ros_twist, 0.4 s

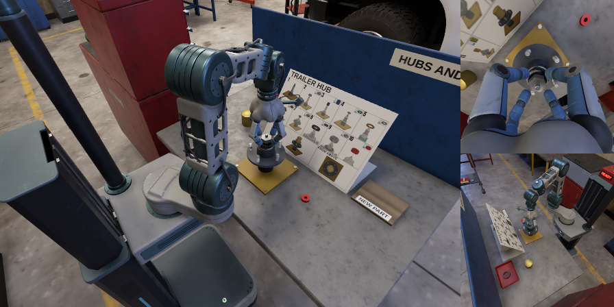R 427 -36 170, 1 0 -100, -99 -11 -1, 47, tips 0 -33 158, 34 0 157, 0 33 157, -33 0 158. Base. Camera -17 -520 742, 37 61 -70, 81 -58 -8

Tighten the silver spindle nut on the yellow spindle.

twist: {linear: {x: -0.003, y: 0.000, z: 0.000}, angular: {x: 0.00, y: 0.00, z: -0.02}}
gripper: {position: 0.014}
thumb: {thumb_x: 0.000, thumb_y: 0.039, thumb_z: 0.001}
index: {index_x: -0.034, index_y: 0.000, index_z: 0.000}
middle: {middle_x: 0.000, middle_y: -0.037, middle_z: 0.002}
ring: {ring_x: 0.038, ring_y: 0.000, ring_z: 0.001}
cmd_vel: {linear: {x: 0.000, y: 0.000}, angular: {z: 0.000}}
